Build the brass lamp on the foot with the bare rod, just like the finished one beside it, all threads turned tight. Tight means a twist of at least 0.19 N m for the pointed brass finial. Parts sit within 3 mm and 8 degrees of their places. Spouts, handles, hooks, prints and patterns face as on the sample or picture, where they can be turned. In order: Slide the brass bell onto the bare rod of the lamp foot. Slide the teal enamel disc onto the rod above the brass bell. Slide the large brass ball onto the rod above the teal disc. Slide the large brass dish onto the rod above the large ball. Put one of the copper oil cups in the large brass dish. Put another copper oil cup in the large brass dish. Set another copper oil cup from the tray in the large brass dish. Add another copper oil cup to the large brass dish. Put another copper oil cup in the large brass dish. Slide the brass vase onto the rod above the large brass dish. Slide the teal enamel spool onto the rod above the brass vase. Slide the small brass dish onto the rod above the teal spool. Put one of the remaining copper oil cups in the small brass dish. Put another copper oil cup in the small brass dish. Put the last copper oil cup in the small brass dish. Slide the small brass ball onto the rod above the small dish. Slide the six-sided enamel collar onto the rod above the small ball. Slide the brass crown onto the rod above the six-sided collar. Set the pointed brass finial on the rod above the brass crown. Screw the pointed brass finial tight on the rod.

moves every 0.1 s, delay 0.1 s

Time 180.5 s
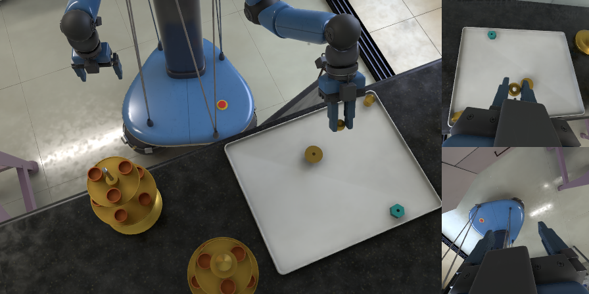C569 R409768409500600500400500491094e403727487 L566733355513577437402500480028e523734446

L453479483
L453478483
L453479484
L453479484
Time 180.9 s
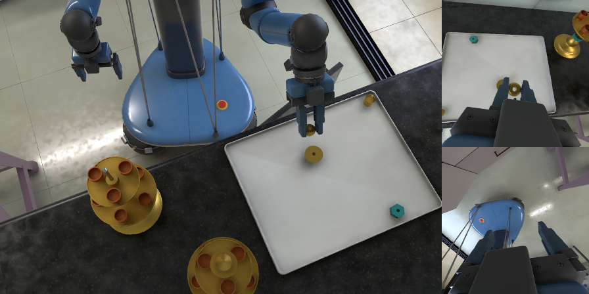C569 R409768409500600500400500491094e403727487 L546724347513577437402500480028e520733441

L453479483
L453479483
L452479484
L453479484
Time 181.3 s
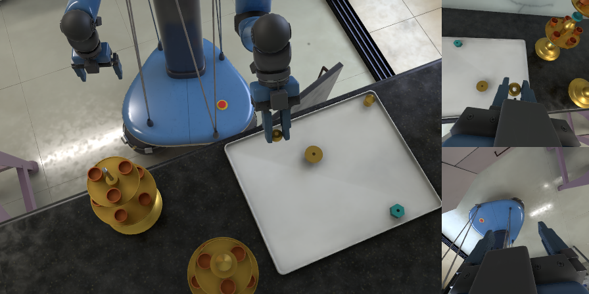C569 R409768409500600500400500491094e403727487 L525715339513577437402500480028e516730430

L453480484
L453480484
L452480484
L452480484
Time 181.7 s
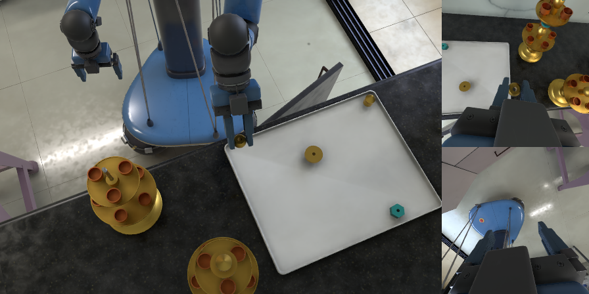C569 R409768409500600500400500491094e403727487 L504706332513577437402500480028e507725418

L452481484
L452481484
L452481484
L452481484
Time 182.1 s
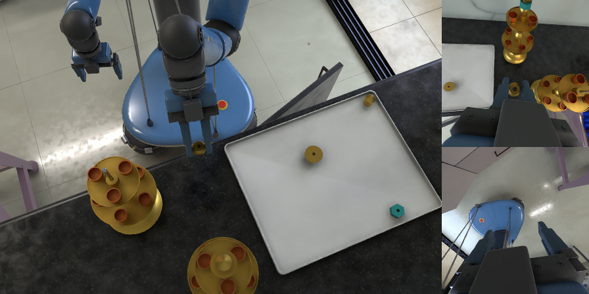C569 R409768409500600500400500491094e403727487 L483698324513577437402500480028e495717408

L452482485
L451483485
L451483484
L453484485
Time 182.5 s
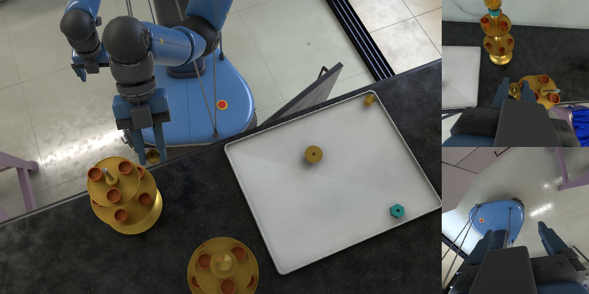C569 R409768409500600500400500491094e403727487 L462690317513577437402500480028e481706401

L458486487
L465489489
L475493492
L485496495
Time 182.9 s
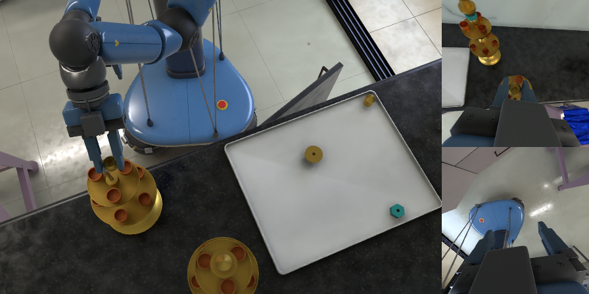C569 R409768409500600500400500491094e403727487 L444685311513577437402500480028e471695397

L493498498
hold
L500499500
hold
hold
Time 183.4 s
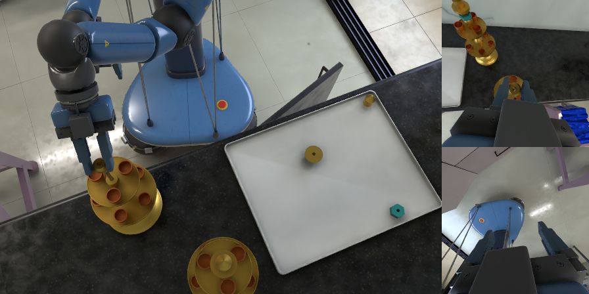C569 R409768409500600500400500491094e403727487 L441684310513577437402500480028e468692396

hold
L501501500
L501503501
L500504501
L500504500
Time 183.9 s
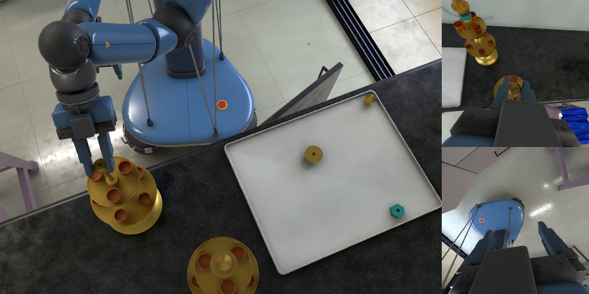C569 R409768409500600500400500491094e403727487 L442685310513577437402500480028e469692396

L500504500
L500505500
L500507501
L500510501
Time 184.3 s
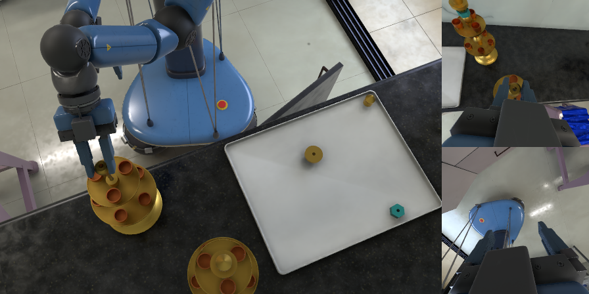C569 R409768409500600500400500491094e403727487 L442687310513577437402500480028e469694397

L500516500
L500522500
L500524500
L500524500
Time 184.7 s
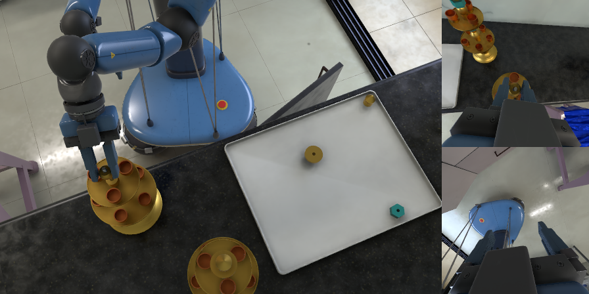C569 R409768409500600500400500491094e403727487 L442695310513577437402500480028e471697399

L500518501
L500512501
L500506500
L500503500
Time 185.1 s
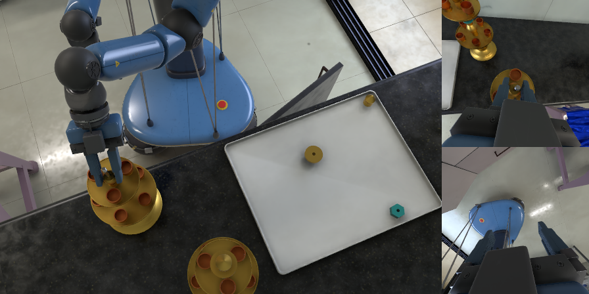C569 R409768409500600500400500491094e403727487 L442703310513577437402500480028e472701402

hold
hold
L500501500500500500510
L500501500500500500507
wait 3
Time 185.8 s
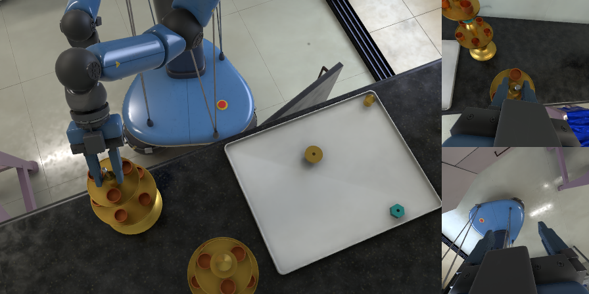C569 R409768409500600500400500491094e403727487 L442703310513576437402500480035e473702402

hold
L500496503
L499490508
L499484516
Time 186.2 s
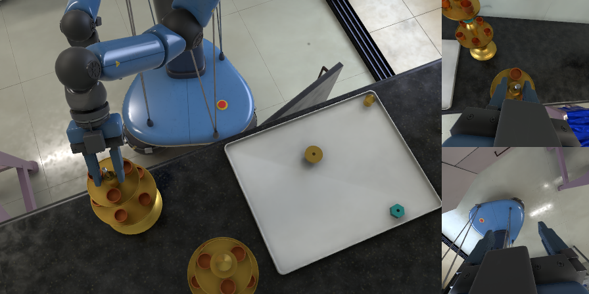C569 R409768409500600500400500491094e403727487 L442702311513576437402500480035e472702402

L501481526
L509487531
L522498531500500500500
L533510525500501500500
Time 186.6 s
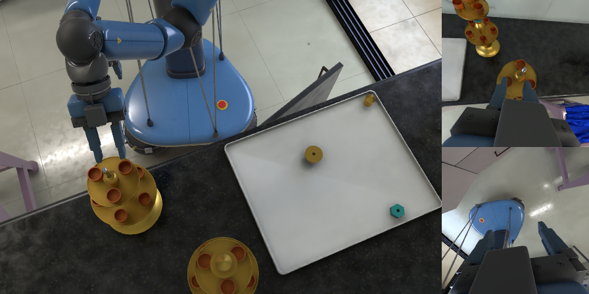C569 R408768409500600500400500491094e403727487 L444696322512576436402500480035e472704405

L542518516
L548522507501501500500
L549521501
L549519498500501499500
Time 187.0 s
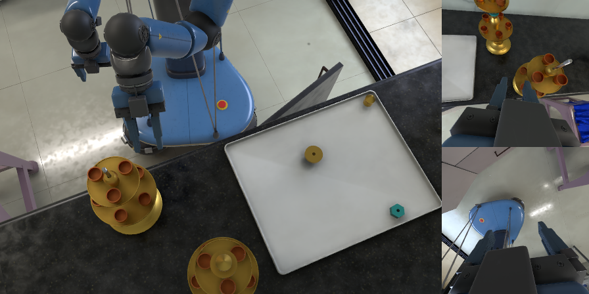C569 R409768409500600500400500491094e403727487 L462704328511577437402499482035e483716412

L550517495
L550515493500501500500
L550514491500502500500
L550513490
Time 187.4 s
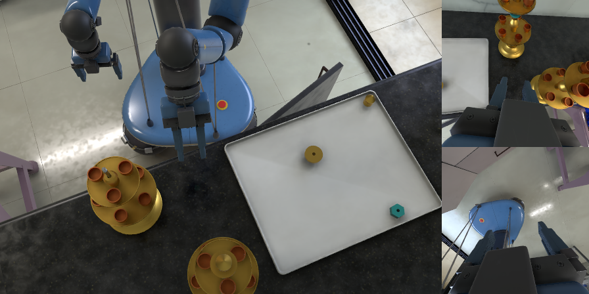C569 R409768409500600500400500491094e403727487 L484711326510576436401500484035e496723416

L550512490500501500500
L549512490500501500500
L549512489500502500500
L550512489
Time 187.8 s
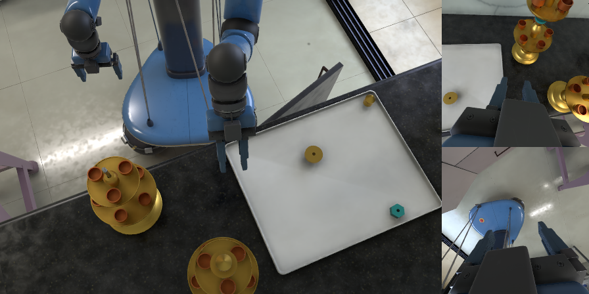C569 R409768409500600500400500491094e403727487 L506717322508577436401499487035e507725418

L550511489500502500500
L550511489500502499500
L550512490500502499500
L550513490500502500500
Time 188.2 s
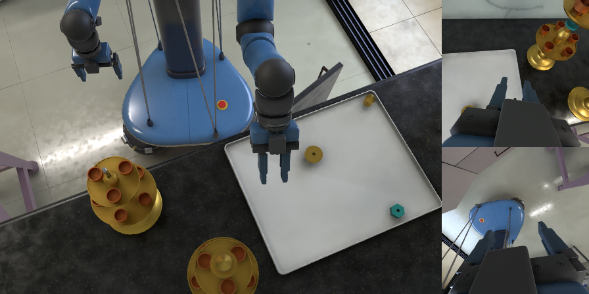C569 R409768409500600500400500491094e403727487 L528722318506577436401500490035e517726418

L549513490499502500500
L549514491499502500500
L549514492500502500500
L549515492500502499500
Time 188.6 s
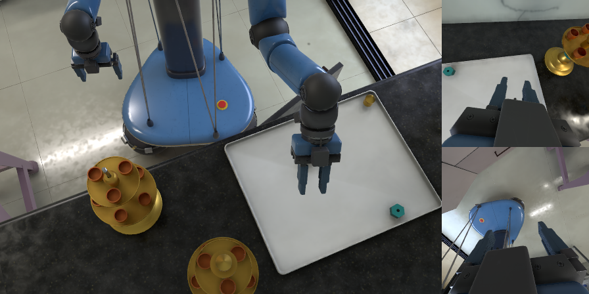C569 R409768409500600500400500491094e403727487 L550728314504576436400499494035e526724417

L549517492500503499500
L549517493500503500500
L548518494500503500500
L547519495500503500500
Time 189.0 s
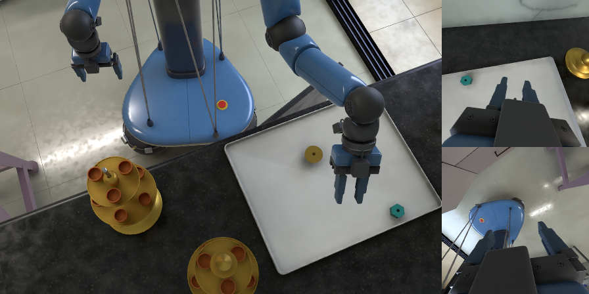C569 R409768409500600500400500491094e403727487 L572736311501577436400500498035e535721415

L547521496500503499500
L547522497500503499500
L545523497500503500500
L541523498500503500500
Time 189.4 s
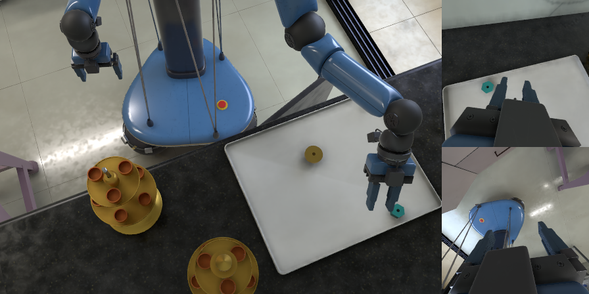C569 R409768409500600500400500491094e403727487 L593745309498577436400500503035e546714412

L534521500
L525517500500501499500
L517512500
L509506500
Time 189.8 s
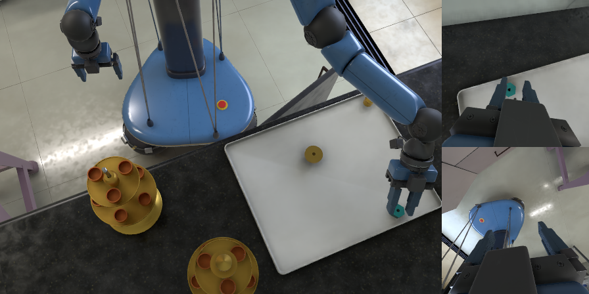C569 R409768409500600500400500491094e403727487 L606754309496577436400500506035e556706408

L503503500
hold
hold
hold
L500501501500499500506
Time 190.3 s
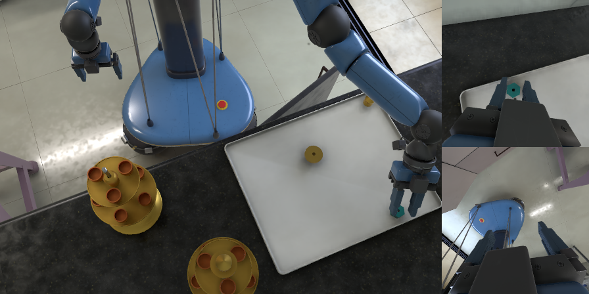C569 R409768409500600500400500491094e403727487 L608755309496577436400500506035e558704407

L500502501500498500500
L500503500500498500500
L500502500500498500500
L500502500500498500500
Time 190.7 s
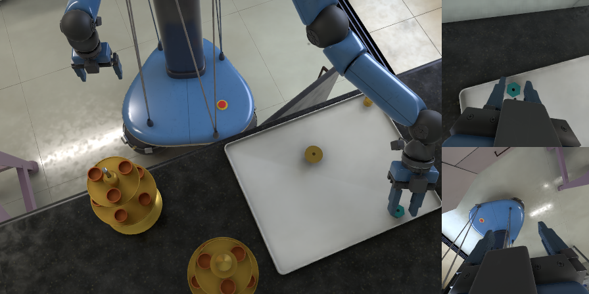C569 R409768409500600500400500491094e403727487 L608756309498577436400500504041e557705408

L500503500500498500500
L500508500
L500512500
L500509500
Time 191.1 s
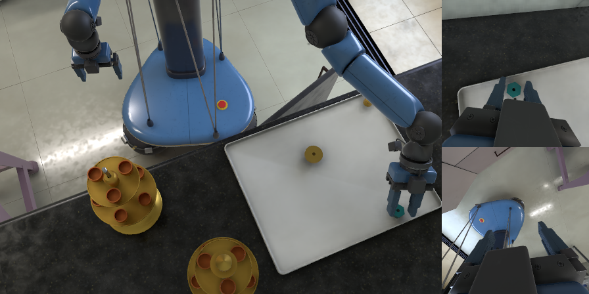C569 R409768409500600500400500491094e403727487 L608759309499577436400500501041e557705408

L500504500
hold
hold
hold
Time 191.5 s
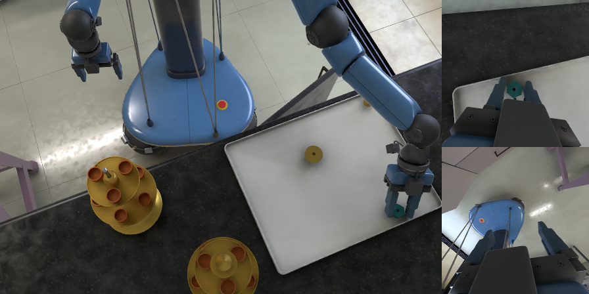C569 R409768409500600500400500491094e403727487 L608761309499577436400500501041e557705407

L500500500500500500480
hold
hold
hold
hold
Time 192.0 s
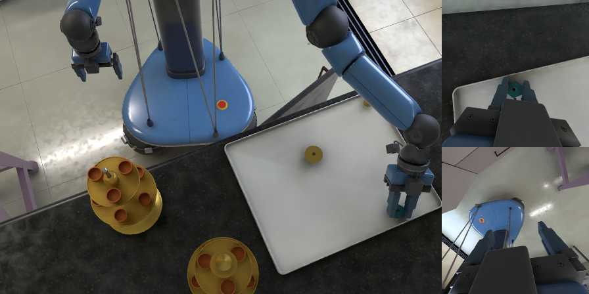C569 R409768409500600500400500491094e403727487 L608761309499577436400500501031e557705407

hold
L500495500
L499487500
L493478501
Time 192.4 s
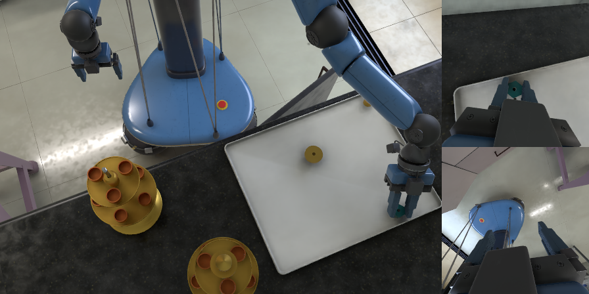C569 R409768409500600500400500491094e403727487 L608760309499577436400500501031e557705407

L483471501500499500500
L472468502
L462469502500498500500
L455473501
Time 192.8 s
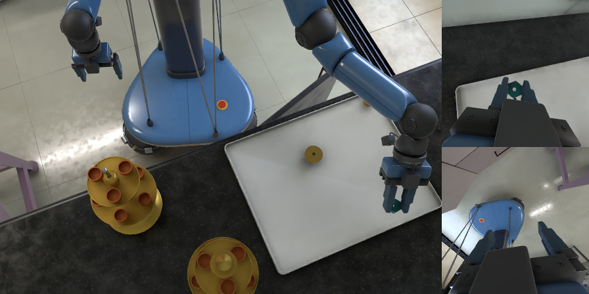C569 R409768409500600500400500491094e403727487 L599747310500577436400500500031e552710410

L452476501500498501500
L451477501500497501500
L450478501500497500500
L450479501500498500500
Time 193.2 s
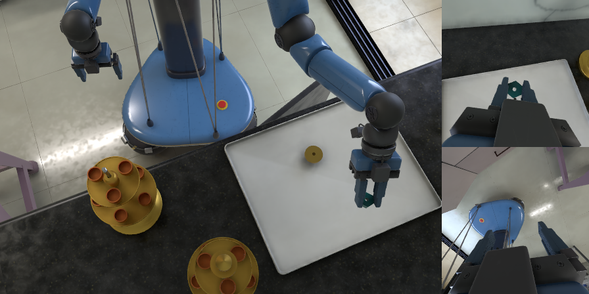C569 R409768409500600500400500491094e403727487 L578737310503577436400500496031e541718413

L451479500500498500500
L451479500500498500500
L451478500500498501500
L451478501500498501500
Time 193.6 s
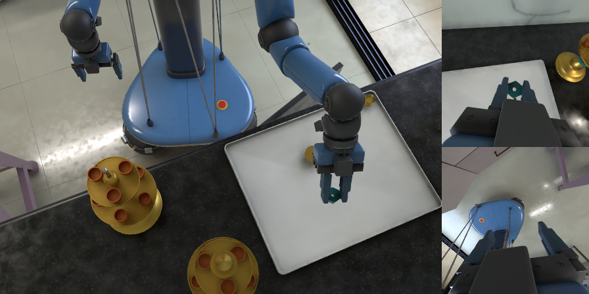C569 R409768409500600500400500491094e403727487 L557728310505577436400501492031e531721413

L451478501500498500500
L451478500500498500500
L452478500500498500500
L452478500500498500500
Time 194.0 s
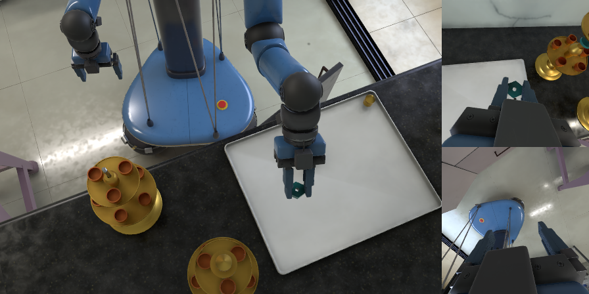C569 R409768409500600500400500491094e403727487 L535718310508577436401500488031e522721411

L452478501500498500500
L452477501500498500500
L452477501500498500500
L451477500500498500500
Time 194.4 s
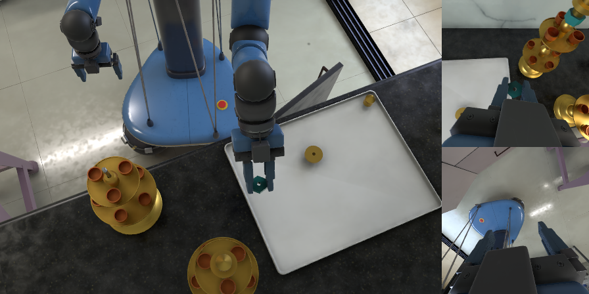C569 R409768409500600500400500491094e403727487 L514708310510577437401501485031e512718406

L451478500500498500500
L452478501500498501500
L452478502500498501500
L451478501500498500500
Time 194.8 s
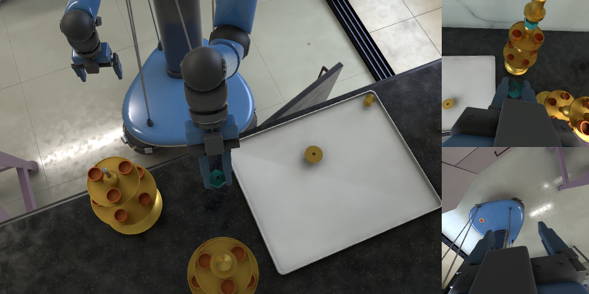C569 R409768409500600500400500491094e403727487 L493699309512577437402500482031e500713401

L450478501
L451480502500499500500
L451481502500498500500
L450482501500498500500
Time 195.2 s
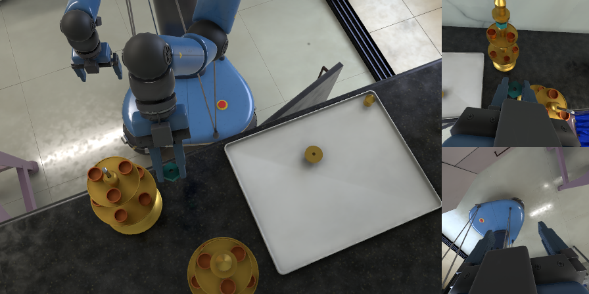C569 R409768409500600500400500491094e403727487 L471690310514577437402500479031e487704396

L450485502500498500500
L453489502
L459494502499499501500
L469498501
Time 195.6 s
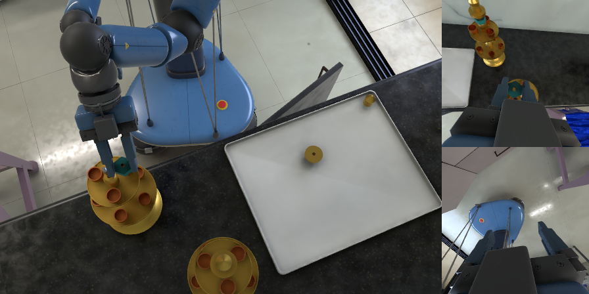C569 R409768409500600500400500491094e403727487 L450684310516577438403501476031e473695395

L480502501
L489503501
L495502500
hold
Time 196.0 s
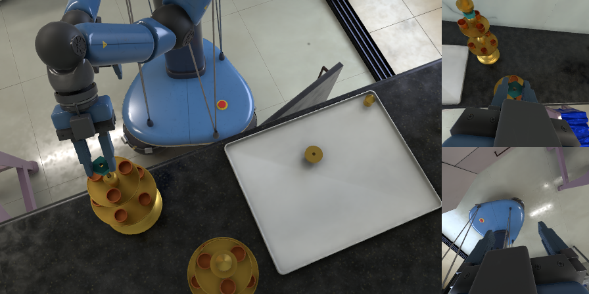C569 R409768409500600500400500491094e403727487 L442685310515577438403500476031e468692396

hold
hold
L501501501501500499500
L501502501
L500503500
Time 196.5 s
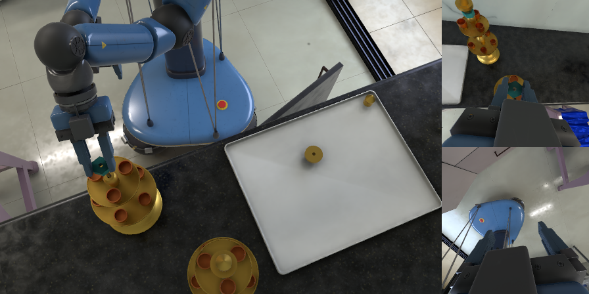C569 R409768409500600500400500491094e403727487 L442686310516577438403501476031e468692396

L500503500
L500504500
L500505500
L500508501
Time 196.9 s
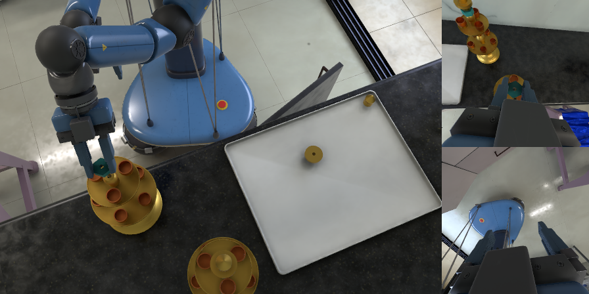C569 R409768409500600500400500491094e403727487 L442687310516577438403501476031e468692397

L500511501
L500516500
L500520500
L500519500
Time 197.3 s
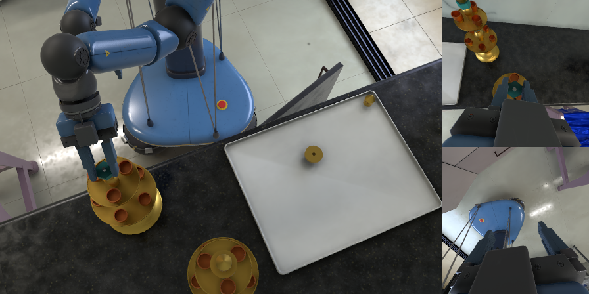C569 R409768409500600500400500491094e403727487 L442694310516577438403501476031e469695398

L500513500
L500507501
L500502501
hold
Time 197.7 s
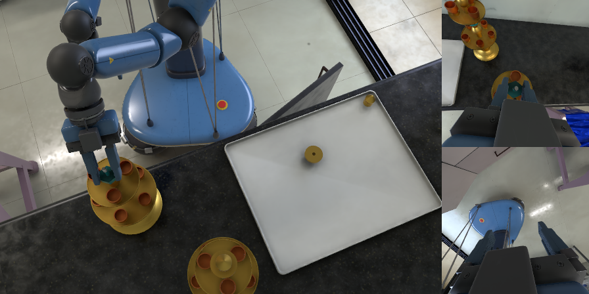C569 R409768409500600500400500491094e403727487 L442699310516577438403501476031e471699400

hold
L500501500500500500527
hold
hold
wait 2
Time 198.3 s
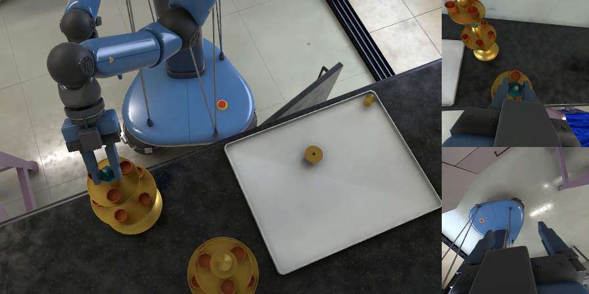C569 R409768409500600500400500491094e403727487 L442699310516577438403500476035e471699400

hold
L501499500
hold
L500498501
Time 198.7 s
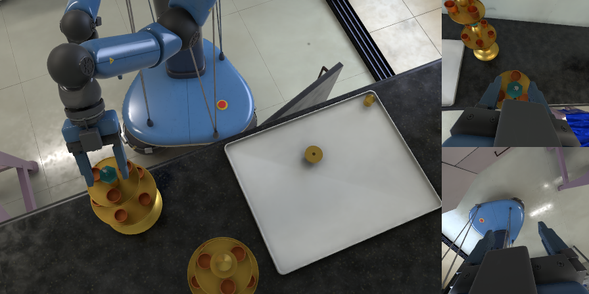C569 R409768409500600500400500491094e403727487 L442699310516577438403501476058e471699400

L499493505
L498487511
L500484520
L505484528
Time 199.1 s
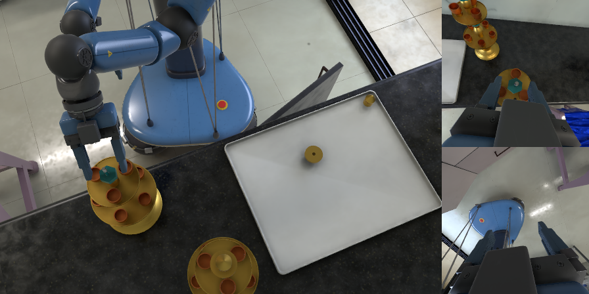C569 R409768409500600500400500491094e403727487 L441695313516577438403500476058e470699401

L517495531500499500500
L529508530500498500500
L538518525
L543524519
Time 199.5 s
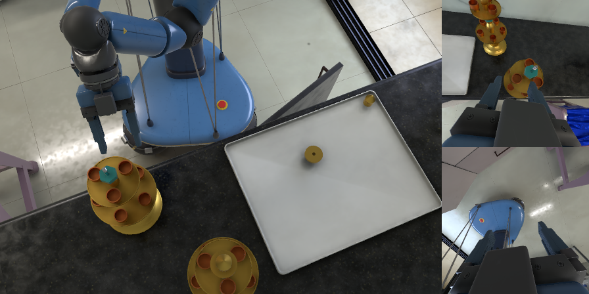C569 R409768410500600500400500491094e403727487 L450695327516577438403500475058e472706406

L546527515500498500500
L546526512
L546524510
L547524508501499499500
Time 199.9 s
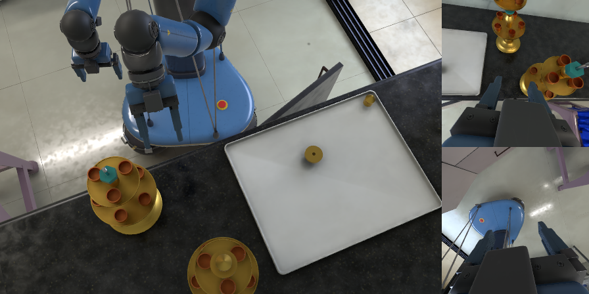C569 R409768409500600500400500491094e403727487 L469706333517576438404500473058e485719415

L548523507501498499500
L548522505
L548521505500499500500
L548521505
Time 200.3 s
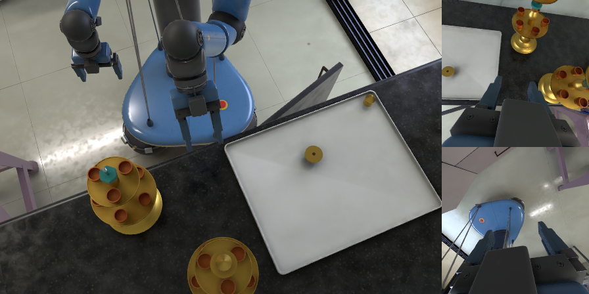C569 R409768409500600500400500491094e403727487 L490716336518577439404500472058e498727424

L548520504
L548520504499499500500
L548520504
L548520504
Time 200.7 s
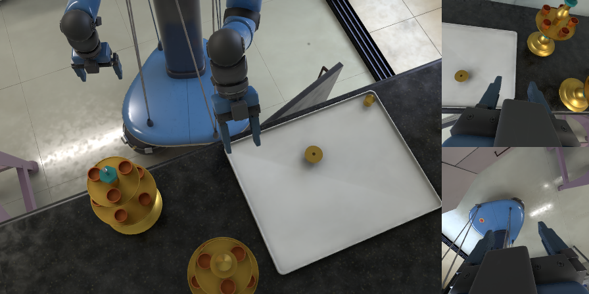C569 R409768409500600500400500491094e403727487 L511725338518576438404500471058e509731434

L548521505
L547522505
L546523505
L546525506500499500500
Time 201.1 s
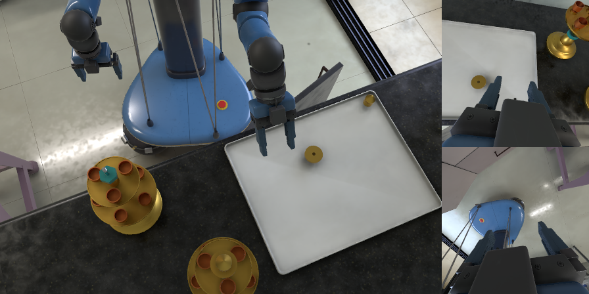C569 R409768409500600500400500491094e403727487 L532735341518576438404500471058e514734442

L544527507
L541528507
L534526507
L527523506
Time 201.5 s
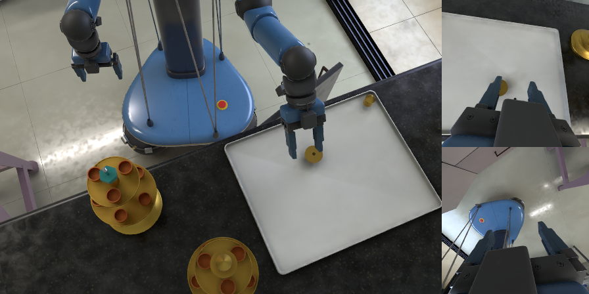C569 R409768409500600500400500491094e403727487 L551747344518577438404499471058e517735449

L518518505
L510512504
L504506502
hold
